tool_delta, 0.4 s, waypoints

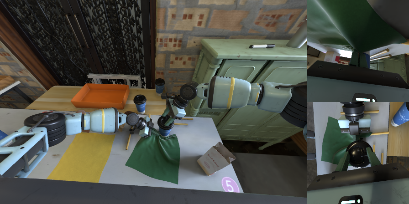R 68 460 329, -42 90 -6, -16 0 99, 52. L 24 593 314, 69 72 -4, 6 1 100, 2. Base. Head 3 45. Camera 628, 0 71 71, 100 0 0

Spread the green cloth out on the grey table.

R498500504500499501500 L496500498499498501499 B499500500
